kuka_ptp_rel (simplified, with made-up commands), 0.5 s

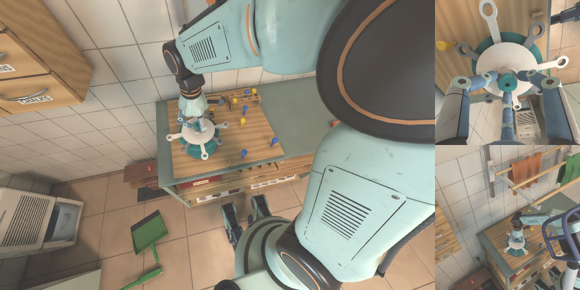R joints -25 7 102 -6 60 -109, 400 184 160, 0 1 -100, -73 68 0, 40, tips 0 -28 146, 24 14 146, -24 14 147. Torso joints 124. Base. Camera 53 194 596, 48 -12 -87, -25 -97 0

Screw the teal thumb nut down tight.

PTP_REL {A1 -0.04, A2 -0.19, A3 0.25, A4 -0.16, A5 -0.29, A6 -55.18}
GRIP(40.3)
